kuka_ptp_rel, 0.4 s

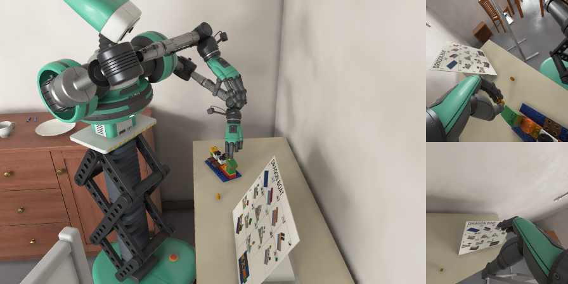R joints 119 4 -91 94 -100 93 -85, 413 122 1218, -1 0 -100, 99 -11 -1, 96, tips 15 -12 123, 21 106 124, 4 106 125, -13 107 122, -28 104 102. L joints -32 60 9 115 86 -54 -58, 312 305 859, 1 0 -100, -46 89 0, 7, tips 16 -36 124, 24 -58 126, 7 -58 125, -10 -42 56, -22 -41 51. Torso joints 351. Base. Camera 979 -854 1700, -47 73 -50, 85 53 -2

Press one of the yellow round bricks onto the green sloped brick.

L: PTP_REL {A1 -5.34, A2 -2.13, A3 6.17, A4 -2.41, A5 2.96, A6 -1.44, A7 -5.64}
L: GRIP(0.0)
